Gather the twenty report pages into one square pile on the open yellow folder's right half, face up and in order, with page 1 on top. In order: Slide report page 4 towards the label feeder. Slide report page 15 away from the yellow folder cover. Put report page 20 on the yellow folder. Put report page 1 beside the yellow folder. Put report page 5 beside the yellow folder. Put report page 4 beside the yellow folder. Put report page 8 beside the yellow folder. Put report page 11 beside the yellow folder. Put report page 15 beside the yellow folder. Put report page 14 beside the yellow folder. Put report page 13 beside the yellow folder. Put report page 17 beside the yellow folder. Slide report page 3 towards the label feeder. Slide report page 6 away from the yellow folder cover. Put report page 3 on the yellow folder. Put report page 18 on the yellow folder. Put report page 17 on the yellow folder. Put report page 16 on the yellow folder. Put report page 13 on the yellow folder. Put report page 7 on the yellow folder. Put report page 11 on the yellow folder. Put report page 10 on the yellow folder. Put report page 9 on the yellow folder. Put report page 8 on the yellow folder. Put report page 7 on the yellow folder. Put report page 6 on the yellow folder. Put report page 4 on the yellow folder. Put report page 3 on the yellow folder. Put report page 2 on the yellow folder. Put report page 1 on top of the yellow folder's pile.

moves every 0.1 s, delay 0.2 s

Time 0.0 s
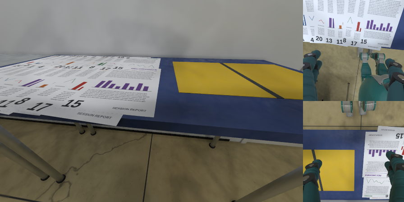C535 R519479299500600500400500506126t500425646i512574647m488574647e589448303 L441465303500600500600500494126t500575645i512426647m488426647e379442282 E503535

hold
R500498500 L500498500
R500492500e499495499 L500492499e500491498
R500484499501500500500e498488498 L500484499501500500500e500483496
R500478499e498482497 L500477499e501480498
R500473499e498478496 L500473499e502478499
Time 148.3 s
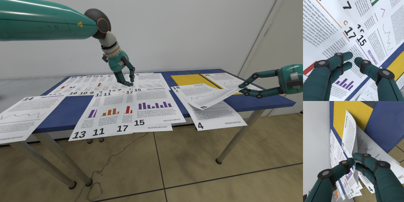C535 R593551342446558561538582457000t500494647i512507648m488508648e631464253 L474552367523591536548458577003t500510645i512491647m488490647e417494286 E500535

R509529492495501495500
R505516496497501497500
hold
hold
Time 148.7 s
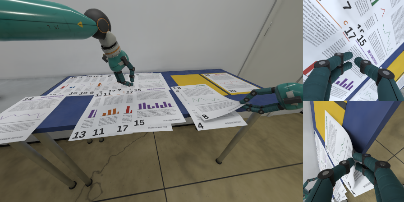C535 R598565338451566557544575450000t500494647i512507648m488508648e629468256 L474552367522591536548458577003t500510645i512491647m488490647e417494286 E500535

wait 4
R500499500
hold
hold
hold
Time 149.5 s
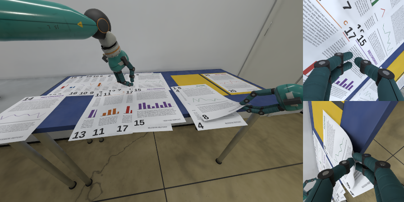C535 R598565338451567556544574450000t500494647i512507648m488508648e629469256 L474552367523591536548458577003t500510645i512491647m488490647e417494286 E500535

R501501500
R501503499t500507497i500494498m500494498
Rt500503497i500497498m500497498
Rt500496498i500503499m500502499
Rt500491498i500507499m500506499
Rt500491499i500508500m500507500
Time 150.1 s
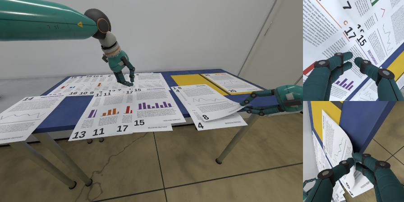C535 R598566337451567556544574450000t500494647i512507648m488508648e629469256 L474552367523591536548458577003t500510645i512491647m488490647e417494286 E500535

Rt500493500i500506500
Rt500497500
Ri500501500
R502500498
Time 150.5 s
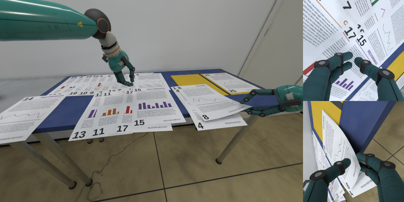C535 R598566337451567556544574450012t500485645i512514647m488514647e629469256 L474552367523591536548458577003t500510645i512491647m488490647e417494286 E500535

R512498487500500501500
R522495475501499501500t500498500i500502500m500502500
R526489471503499502500
R524482472505499505500t500498500
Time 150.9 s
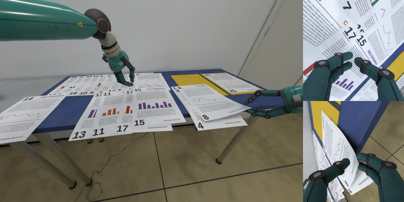C535 R602566333451566556544575450014t500484645i512515647m488515647e630468254 L474552367523591536548458577003t500510645i512491647m488490647e417494286 E500535

R522475475507498507500
R519474478508497507500
R512483486
hold
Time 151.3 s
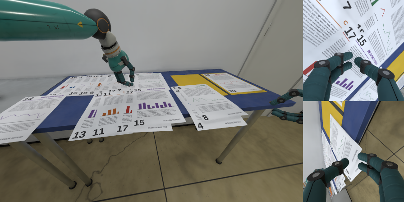C535 R612557322445558561539582457018t500482645i512517647m488517647e636464242 L474552367523591536548458577003t500510645i512491647m488490647e417494286 E500535

hold
R500500501
B500500499
B497503489
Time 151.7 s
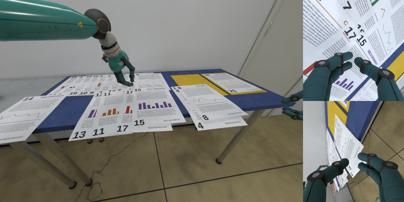C535 R614554319443555561537584460018t500482645i512517647m488517647e637462238 L474552367523591536548458577003t500510645i512491647m488490647e417494286 E500535

B493508473
B490513456
R499498498501500500500 B488516446
B487517443
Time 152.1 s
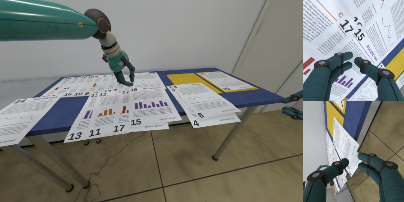C535 R614554319443555561537584460018t500482645i512517647m488517647e637462241 L474552367522591536548458577003t500510645i512491647m488490647e416494285 E500535

B488516448
R500501501 B491512460
B495506478
hold
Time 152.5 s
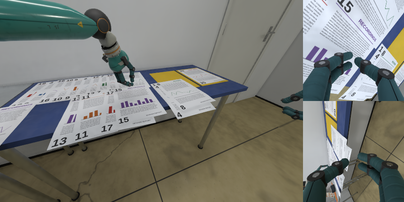C535 R614553319443554562537584460018t500482645i512517647m488517647e638462241 L474552367523591536548458577003t500510645i512491647m488490647e416494286 E500535

hold
hold
hold
hold
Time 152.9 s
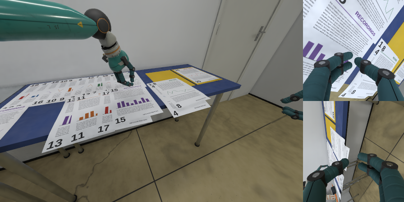C535 R614554319443554562537584460018t500482645i512517647m488517647e637462238 L474552367522591536548458577003t500510645i512491647m488490647e417494286 E500535

hold
hold
R479508498501498501500
R458515496502496503500
R451518495502496504500
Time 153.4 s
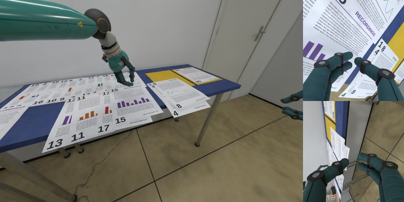C535 R614554319443554562537584460018t500482645i512517647m488517647e637462238 L474552367523591536548458577003t500510645i512491647m488490647e417494286 E500535

R451518495503496503500
R452518495503496503500
R452518495503496503500
R451518495502495503500
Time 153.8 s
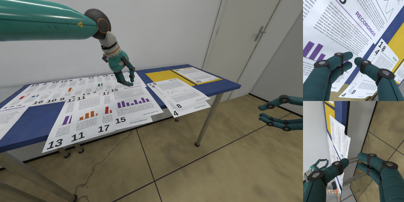C535 R594561317437550560536587466018t500482645i512517647m488517647e637469241 L474552367523591536548458577003t500510645i512491647m488490647e417494286 E500535

R451519495502495504500
R452518495503496504500
R452518495503496503500
R452518495502496503500
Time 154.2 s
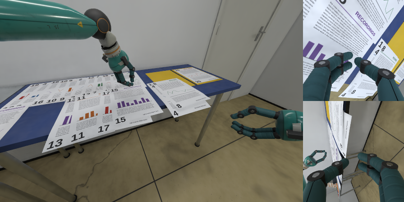C535 R572569315430544557533590471018t500482645i512517647m488517647e634480246 L474552367523591536548458577003t500510645i512491647m488490647e417494286 E500535

R452518495502496503500
R453518495503496503500
R452518495503496503500 L500502500
R451518495502495503500 L500515497
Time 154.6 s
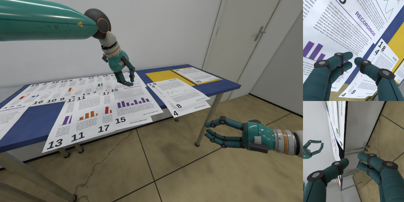C535 R550576312425538554530593477018t500482645i512517647m488517647e628495249 L474552367522591536548458577003t500510645i512491647m488490647e417494286 E500535

R452518495502495503500 L500530494
R452518495502496503500 L499537494
R452518495502496503500 L499534497
R452518498502496503500 L500525498
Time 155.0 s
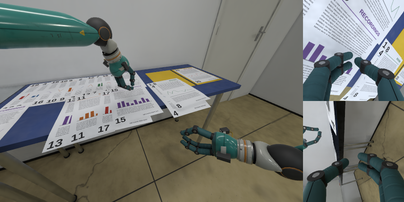C535 R528584310419532549527595483018t500482645i512517647m488517647e618510253 L474559366523591536548458577003t500510645i512491647m488490647e417497285 E500535

R453517503502497503500 L500515499
R455515513 L500508500
R459512523 L500504500
R465507530
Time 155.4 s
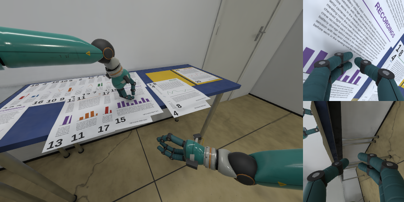C535 R507592309415526545523597487018t500482645i512517647m488517647e602522258 L474570365523591536548458577003t500510645i512491647m488490647e419502283 E500535

R470504532 L500502500
R474500534 Li500498500
R477495533500500500500 Li500498501
R486479521 Li500497501m500498501
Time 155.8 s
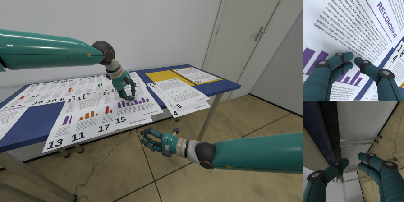C535 R491595321414526545522597488018t500482645i512517647m488517647e583526266 L474571365522591536548458577001t500510645i512492646m488492646e420503283 E500535

R496462507 Lm500497501
R502454502
R500457500 Li500496502
R496472497 Lm500497501
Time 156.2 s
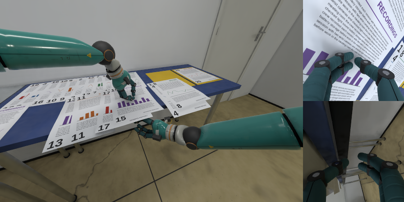C535 R484587330415526545523597488018t500482645i512517647m488517647e580521272 L474571365523591536548458577001t500510645i512492646m488492646e420503283 E500535

R492487494
R488497491 Li500496502m500497501
R484500489 Lm500496501
R484502488500500500500 Li500495502
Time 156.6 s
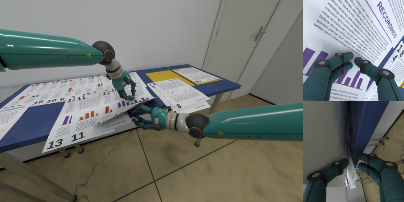C535 R483574329415526545523597488018t500482645i512517647m488517647e588519270 L474571365523591536548458577002t500510645i512492646m488491646e420503283 E500535

R488502491
R493501495
Li500495502
Lm500497502
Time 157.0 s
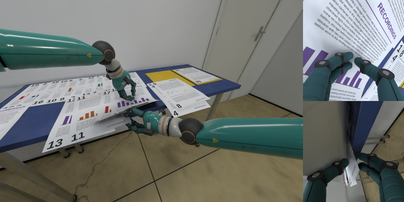C535 R477574324415526545523597488018t500482645i512517647m488517647e585526265 L474571365523591536548458577002t500510645i512491646m488491646e420503284 E500535

Li500495502
Rt500504500i500495500m500495500
Rt500505500m500494500 Li500494502
Ri500495500m500494499
Rt500505500i500494500m500494499
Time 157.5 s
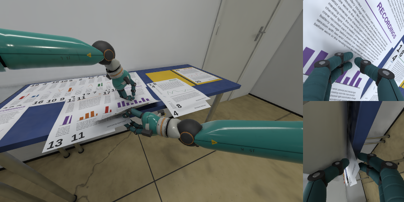C535 R476574324414526545523597488014t500484645i512515647m488515647e585527264 L474571365523591536548457577003t500510645i512491647m488491647e420503284 E500535

Rt500505500i500494500m500494500
Rt500505500i500494500m500495500
Rt500505500i500494500m500495500
Rt500505500i500494500m500494500
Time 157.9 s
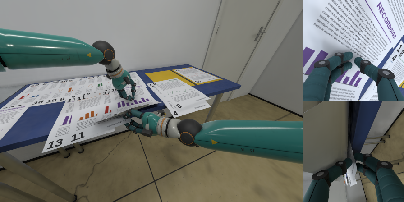C535 R476574324414526545523597488001t500490645i512508647m488508647e585527264 L474571365523591536548457577003t500510645i512491647m488490647e420503283 E500535

Rt500505500i500494500
Ri500494499m500494499 Lm500497501
Rt500506497i500494497m500495497
Rt500507497i500494497m500494497
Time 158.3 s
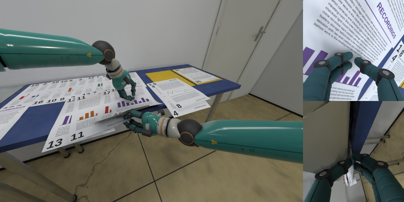C535 R476574324414526545523597488000t500491647i512505648m488505648e585527264 L474571365523590536548457577003t500510645i512491647m488490647e420503284 E500535

R501500499i500494497
R505498490
R509496481
R512495477
R511495479 L499502500
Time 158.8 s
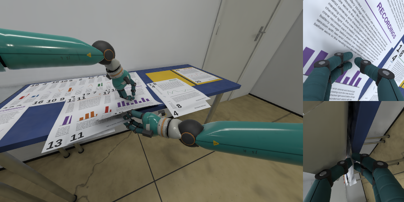C535 R477574322414526545523597488000t500491647i512504648m488505648e587528261 L474571365523590536548457577003t500510645i512490647m488490647e420503283 E500535

R507498487 L498496500
R502501496 L494490501500499500500
R499506500 L483487506501493500500i500498501m500500499
R499511500 L473488509501486500500i500503499m500502499
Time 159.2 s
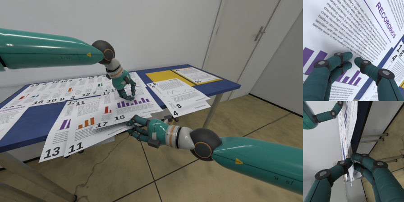C535 R481572314415526545523597488000t500491647i512504648m488505648e592535249 L474570365522591536548458577005t500510645i512488647m488489647e419502284 E500535

R500513500 L468491510501484499500i500504498
R500512500 L468494510501484499500
R500508500 L469497510501484500500i500502499m500501500
L468500510501484500500
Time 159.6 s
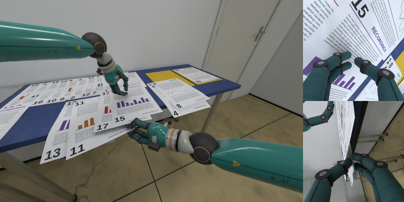C535 R481576314414525545522597488000t500491647i512504648m488505648e592532253 L463565368516590541534456583004t500510645i512488647m488489647e414500283 E500535

L468504510501483500500
L468507510501483500500
L468509510501484500500
L470511510501485500500
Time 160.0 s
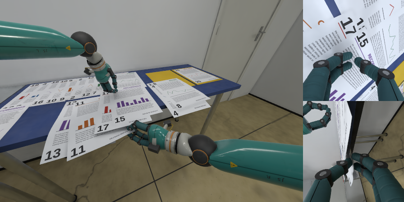C535 R481578314414525545522597488000t500491647i512504648m488505648e591532254 L449564373506589545512455588003t500510645i512490646m488490647e411499282 E500535

L481513507501491500500
L492514503
L498509500
hold
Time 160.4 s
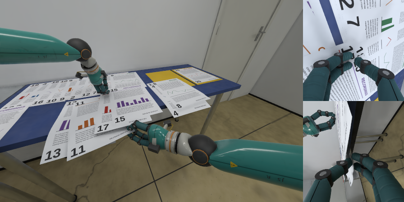C535 R481578314414526545522597488000t500491647i512504648m488505648e591532254 L437569377497588547494453588003t500510645i512490646m488490647e412501281 E500535

L499503500
Li500498501m500498501
L499501500
L498495498i500497502m500497501
L494489495
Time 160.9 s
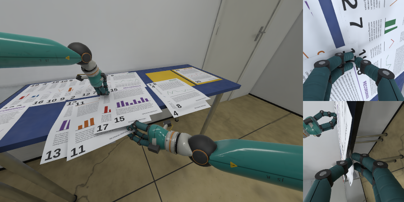C535 R481578314414525545522597488000t500491647i512504648m488505648e591532254 L436571377497588547494453588001t500510645i512492645m488492646e412501281 E500535

L484485484500503500500
L472486471499506500500i500501500m500500501
R500500500 L466490465498507500500m500501500
L466494466497507500500i500501499
